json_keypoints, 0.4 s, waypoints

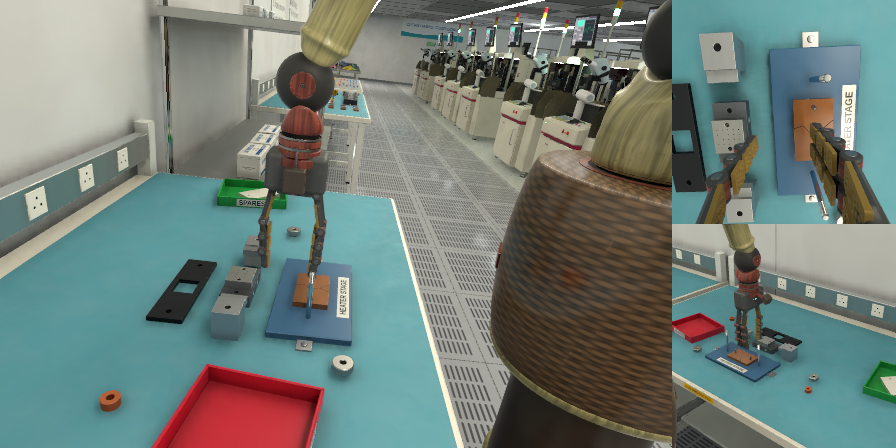R 518 195 924, 1 0 -100, -93 -37 -1, 64. Camera 228 767 1257, 33 -86 -38, -91 -39 11
{"arm": {"points": [516.5, 194.8, 1043.6, 557.3, 210.6, 924.2, 478.9, 179.6, 923.1]}}

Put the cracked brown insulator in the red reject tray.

{"arm": {"points": [478.4, 179.5, 1023.9, 521.4, 196.1, 904.2, 437.2, 162.8, 903.6]}}
